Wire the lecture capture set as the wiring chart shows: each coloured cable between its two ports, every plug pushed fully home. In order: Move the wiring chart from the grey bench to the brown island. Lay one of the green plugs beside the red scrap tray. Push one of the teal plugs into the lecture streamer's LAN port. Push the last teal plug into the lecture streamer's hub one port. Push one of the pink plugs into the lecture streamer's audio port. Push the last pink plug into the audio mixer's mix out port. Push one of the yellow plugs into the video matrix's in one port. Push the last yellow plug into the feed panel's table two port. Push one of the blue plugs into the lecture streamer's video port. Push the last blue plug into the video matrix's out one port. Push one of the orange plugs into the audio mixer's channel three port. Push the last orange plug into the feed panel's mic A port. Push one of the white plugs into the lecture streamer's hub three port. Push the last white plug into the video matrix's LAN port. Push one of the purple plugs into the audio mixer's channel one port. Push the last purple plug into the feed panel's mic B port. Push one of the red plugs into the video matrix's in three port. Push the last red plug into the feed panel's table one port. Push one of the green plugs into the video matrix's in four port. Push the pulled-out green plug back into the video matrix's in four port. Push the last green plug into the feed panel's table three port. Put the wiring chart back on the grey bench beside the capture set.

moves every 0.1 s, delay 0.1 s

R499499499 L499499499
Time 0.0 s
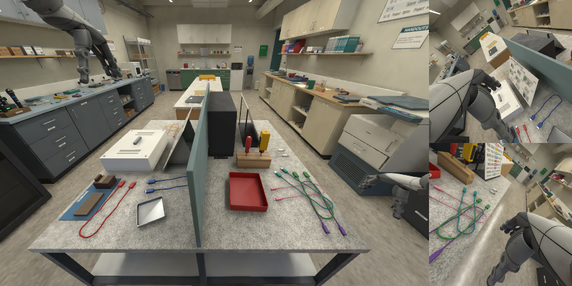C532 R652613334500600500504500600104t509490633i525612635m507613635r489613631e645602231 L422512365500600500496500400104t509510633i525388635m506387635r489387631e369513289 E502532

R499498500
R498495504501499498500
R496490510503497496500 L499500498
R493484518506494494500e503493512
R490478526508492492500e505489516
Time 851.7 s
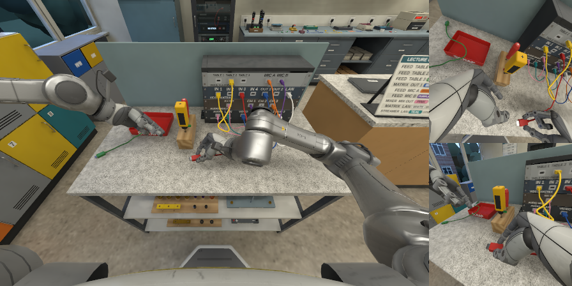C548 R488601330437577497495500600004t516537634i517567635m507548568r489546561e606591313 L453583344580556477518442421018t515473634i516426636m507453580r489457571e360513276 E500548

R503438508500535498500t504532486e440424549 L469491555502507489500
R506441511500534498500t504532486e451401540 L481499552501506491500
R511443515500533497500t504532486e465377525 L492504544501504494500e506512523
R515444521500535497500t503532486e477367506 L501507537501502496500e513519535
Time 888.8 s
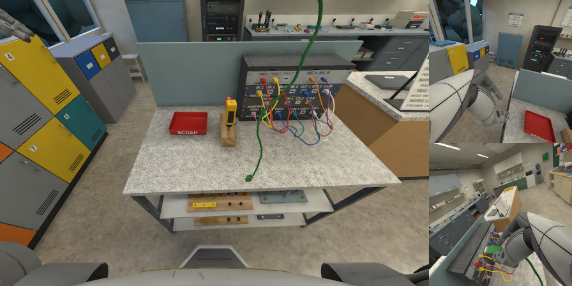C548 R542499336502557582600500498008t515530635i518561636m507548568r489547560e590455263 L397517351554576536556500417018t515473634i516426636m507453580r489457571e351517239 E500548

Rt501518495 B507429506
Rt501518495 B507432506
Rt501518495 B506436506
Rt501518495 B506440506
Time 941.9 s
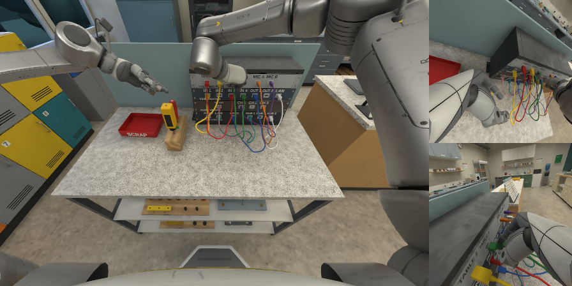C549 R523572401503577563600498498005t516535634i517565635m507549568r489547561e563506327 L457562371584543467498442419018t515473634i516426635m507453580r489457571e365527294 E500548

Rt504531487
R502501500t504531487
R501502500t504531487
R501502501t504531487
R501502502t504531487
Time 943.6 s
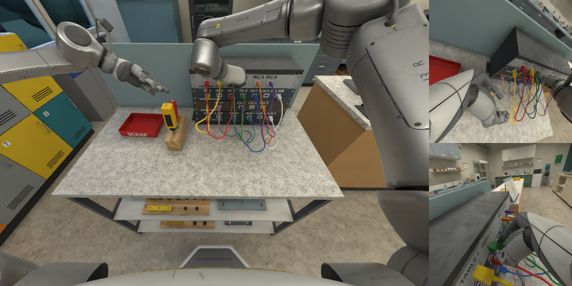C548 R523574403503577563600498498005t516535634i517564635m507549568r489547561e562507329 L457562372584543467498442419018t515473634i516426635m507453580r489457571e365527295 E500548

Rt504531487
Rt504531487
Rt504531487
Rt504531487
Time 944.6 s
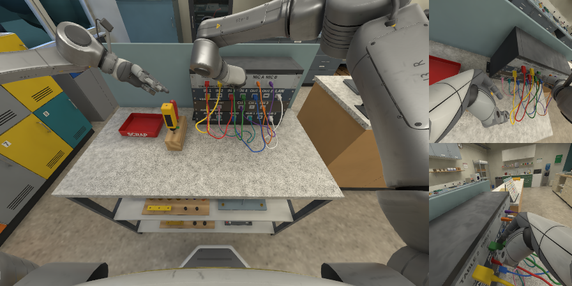C548 R523573403503577563600498498006t516534634i517565635m507549568r489547561e562507329 L457562372584543467498442419018t515473634i516426635m507453580r489457571e365527295 E500548

Ri500501500
R501499498t500500499
Rt500499500i500501500
Rt499495500i500505500m500499502r500499502
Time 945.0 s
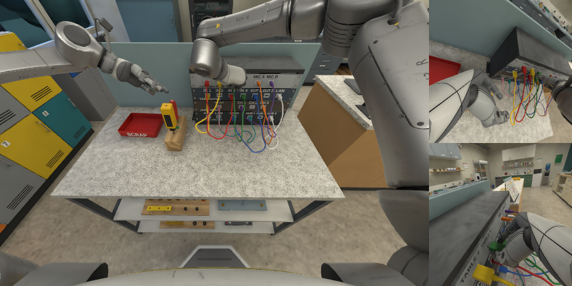C549 R523574402503577563600498498009t516532634i517567636m507549568r489547561e563506327 L457562371584543467498442419018t515473634i516426635m507453580r489457571e365527293 E500548

R502497498499500501500t499494500i500508499m500501504r500498505
R503497499497500501500i499506499m499500505r500497507
R503497499497500501500t500498500i500503500m500497506r500498507
R502498498497500501500m500497506r500499505
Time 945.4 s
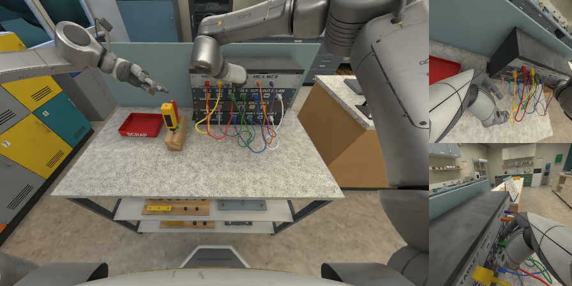C549 R524573402502579561600499498018t515527634i516574635m507549573r489544567e563506327 L457562371584543467498442419018t515473634i516426635m507453580r489457571e365527294 E500548

R502497498497500502500r500500503
Ri500499500r500500502
Rm499500502
Rm499501502
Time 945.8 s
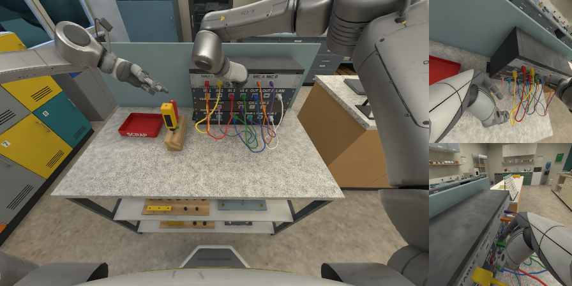C549 R524572402501581559600501498017t515527634i517574635m507546577r489543571e565506327 L457562371584543467498442419018t515473634i516426635m507453580r489457571e365527294 E500548

Rt500502500i499499500m500501502
Rt501504500i500496500m500501502
hold
Rt500503500i500495500
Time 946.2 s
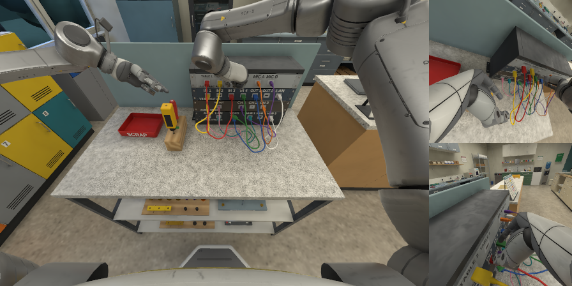C549 R524572402501581559600501498013t515530634i517572635m507547580r489543571e565506327 L457562371584543467498442419018t515473634i516426635m507453580r489457571e365527294 E500548

Rt500503500i500496500
Rt500503500i500495500
Rt500503500i500495500
Rt500503500i500495500
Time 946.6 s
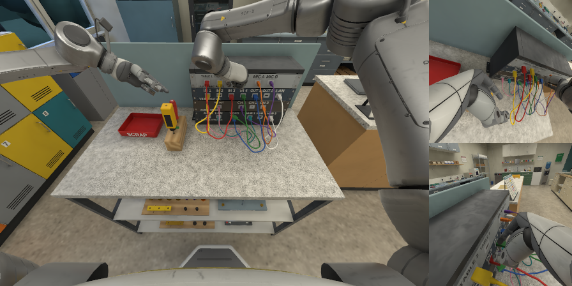C549 R524572402501581559600501498008t516533634i517567635m507547580r489543571e565506327 L457562371584543467498442419018t515473634i516426635m507453580r489457571e365527294 E500548

Rt500503500i500495500
Rt501503500i501495500
Rt501503500i501495500
Rt501503500i501495500
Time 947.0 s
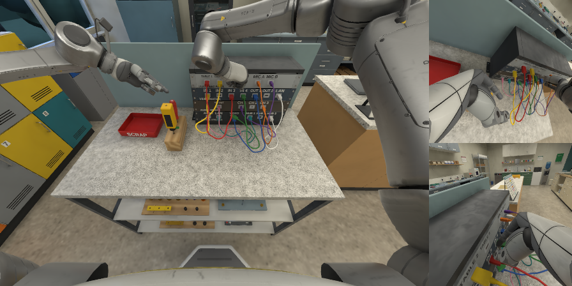C549 R524572402501581559600501498001t516537634i518560636m507547580r489543571e565506327 L457562371584543467498442419018t515473634i516426635m507453580r489457571e365527294 E500548

Rt500503501i500495500
Rt500503501
Rt500504500
Rt501506500
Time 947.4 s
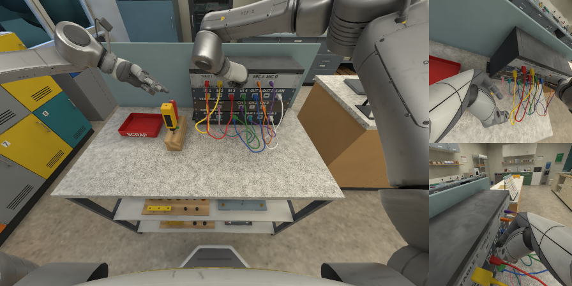C549 R524572402501581559600501498000t517540635i518556636m507547580r489543571e565506327 L457562371584543467498442419018t515473634i516426635m507453580r489457571e365527294 E500548

Rt500502499i500498499
Rt500507498i501493498m500500499r500500499
Rt501511496i502488496m500500496r500500497
Rt501505499i501495499
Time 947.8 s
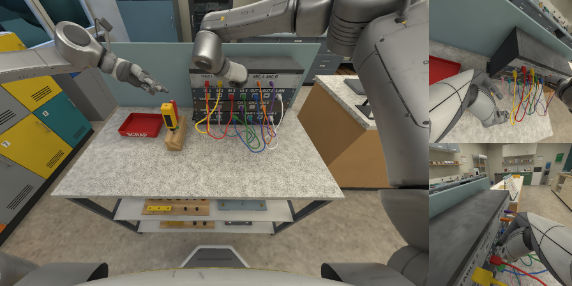C549 R524572402501581559600501498000t517543634i518555636m507547580r489543571e565506327 L457562371584543467498442419018t515473634i516426635m507453580r489457571e365527294 E500548

Rm500500496r500500497
Rt501504499i501498499m500500497r500501497
Rt501503499i500499500m500500499r500501499
Ri500501500m500500502r500500501
Rm500500503r500500503
Rt501504499i500499500
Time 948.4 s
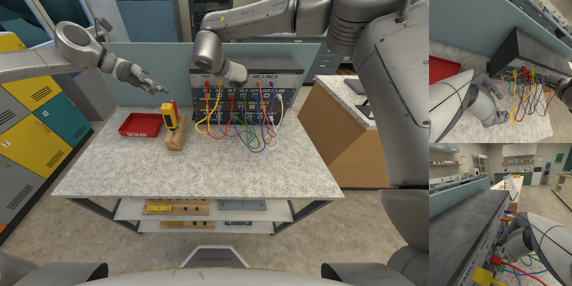C549 R524572402501581559600501498000t517541635i519554635m507547576r489544568e565506327 L457562371584543467498442419018t515473634i516426635m507453580r489457571e365527294 E500548

Ri499500500
Ri500499500m500500501
Rt501506498i501496498m500500499r500500499
Rm500500498r500500498
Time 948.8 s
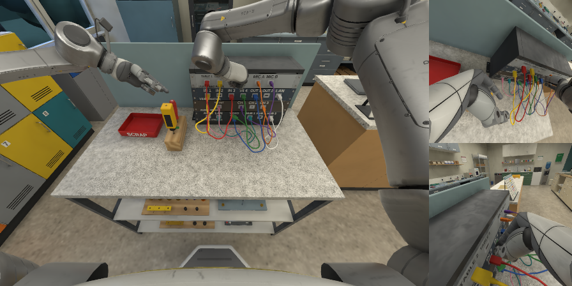C549 R524572402501581559600501498000t517542635i518555635m507547578r489544569e565506327 L457562371584543467498442419018t515473634i516426635m507453580r489457571e365527294 E500548

Rt501504499i501498499m500500497r500500497
R502499499t501503499i500501500m500500499r500500499
Rm500500501r500500501
R502499498m500500502
Rm500500502r500500502
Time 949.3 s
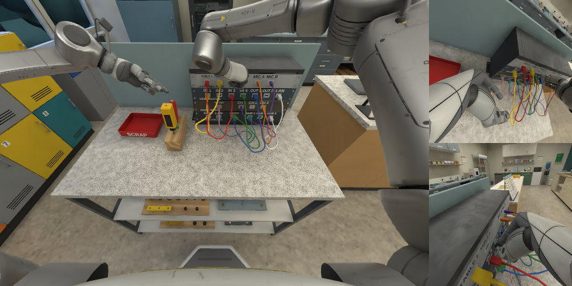C549 R524572402501581559600501498000t517541635i519553635m507547576r489544568e565506327 L457562371584543467498442419018t515473634i516426635m507453580r489457571e365527294 E500548

Ri500501500
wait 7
Rt501503498i500502500
hold
Rt501504499i500501500r500500499
Rt501505499i500500499m500500498r500500498
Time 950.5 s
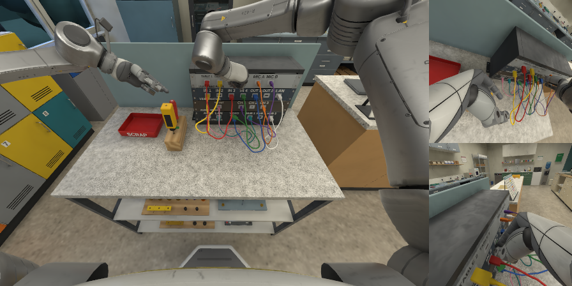C549 R524572401501581559600501498000t517540634i519553635m507547578r489544569e565506327 L457562371584543467498442419018t515473634i516426635m507453580r489457571e365527294 E500548

Rm500500497r500500497
R502499500
R502499501i500501500
R502499501m500500499
R501499502t501504498
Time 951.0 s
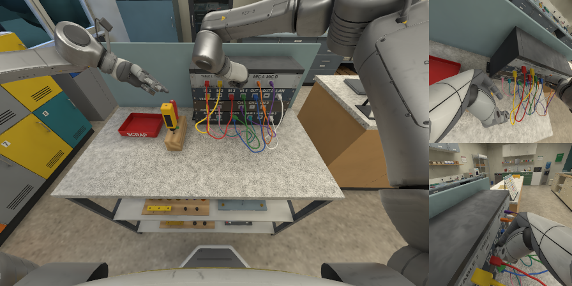C549 R524572402501581559600501498000t517541634i519553635m507547575r489544566e565506327 L457562371584543467498442419018t515473634i516426635m507453580r489457571e365527294 E500548

R501499502
R501499502
R501499502
R501499501r500500499
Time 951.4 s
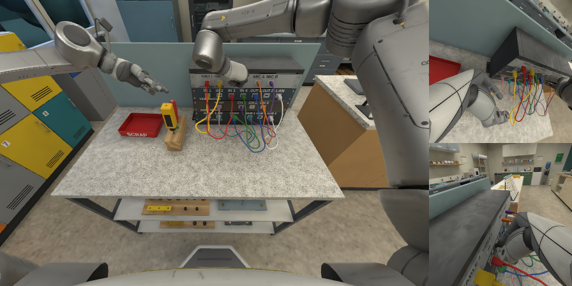C549 R524572403501581559600501498000t517540634i519553635m507547574r489544566e564507327 L457562371584543467498442419018t515473634i516426635m507453580r489457571e365527293 E500548

R501500500
Ri500502500
Ri500502500m500500499
Ri500502500
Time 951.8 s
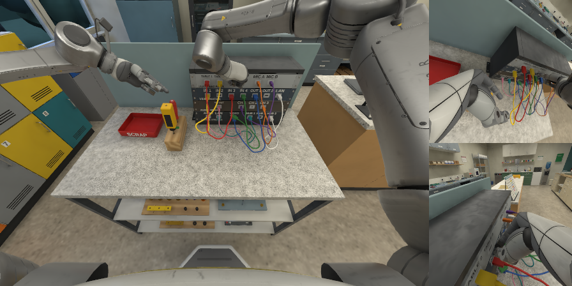C549 R524573404501581559600501498000t517540634i519553635m507547573r489544565e564507327 L457562371584543467498442419018t515473634i516426635m507453580r489457571e365527293 E500548

Ri500502500
Rt501504499i500502500
Ri500502500
Ri500502500
R501493495i500502500
R502481487i500502500
R503469476i500502500
R507459465501498501500i500502500
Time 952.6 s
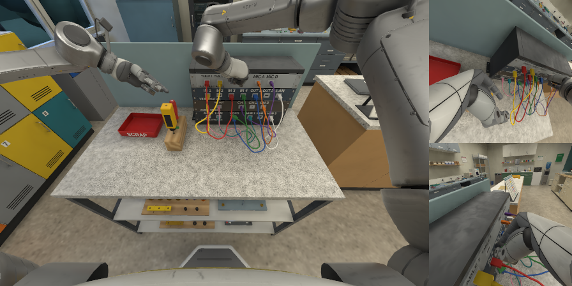C549 R525568401501581559600501498000t517540634i519553635m507547573r489544565e565505326 L457562371584543467498442419018t515473634i516426635m507453580r489457571e365527293 E500548

R514457458502493502500t500502499i500504500m500500501 L504498493500498500500i500499500
R527461454503487504500t499495500i499513503m500500503r500500502 L511496482501494501500
R539471453503483505500t497485500i498523502m500500505r500499505 L519495470501490503500
R549482453503481507500t497482500i497526502m500500506r500499506 L526494462501487504500
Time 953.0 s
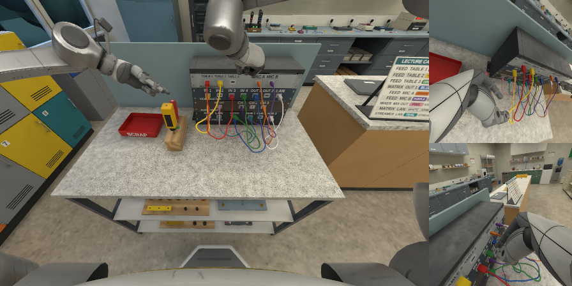C549 R531552384490578562599504512000t517538634i519558636m507547575r489544566e581492316 L459561367586544472503442419018t515473634i517425635m507453580r489457571e364525291 E500548

R556494457502480507500t498487500i498517499 L529494460501486504500
R559502462502480507500i499508498e590515441 L531495460500485504500i500501500e505470490
R561507466502481507500t500499500i499502499e586525431 L534497461500485504500
R562509469501481507500t500501500e582536421 L538499463499485504500
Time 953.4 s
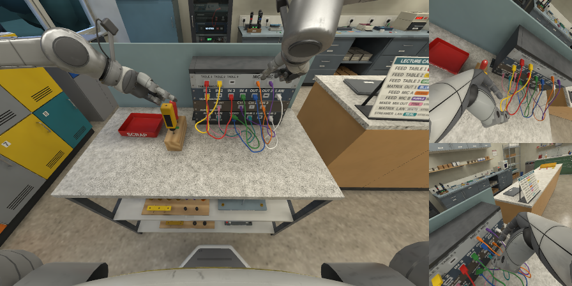C548 R555550366462572558590513542025t514522634i517580636m507547580r489543571e625494288 L472560350587549493525444421018t515473634i517425635m507453580r489457571e364511284 E500548

R563512471500481508500i499499500e571544413 L541502467499484504500
R563516474500481508500 L544505471499484505500
R561523476500480508500t500501500 L545509475499484505500
R558529478499480508500 L544513479499484505500
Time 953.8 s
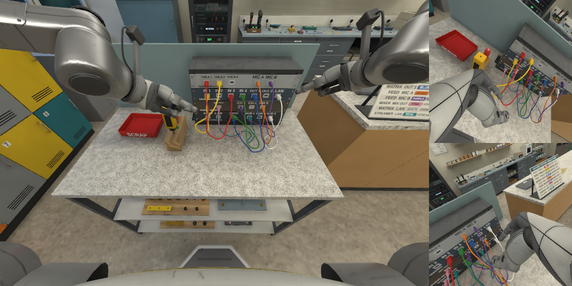C548 R578557354440567544573522565023t514524634i516579636m507547580r489543572e648513252 L489562339584553512545445429018t515473634i517425635m507453580r489457571e379497296 E500548

R553531482499482508500 L543518481498483505500
R547531486500484507500 L543522483498483504500
R541529490500486506500 L542526486498483504500e593488542
R534525493499489505500 L539530490498483504500e592497535
